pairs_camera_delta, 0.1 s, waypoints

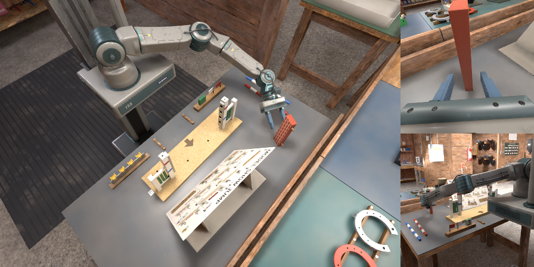R 362 -40 968, 28 96 -2, -95 27 -12, 52. Base. Camera 1686, -3 -49 -87

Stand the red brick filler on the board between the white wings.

position x=+9 y=+34 z=-1 rotation rx=+0.0 ry=+0.3 rz=+0.4 | base forward=+0 left=+0 turn_left=+0.0
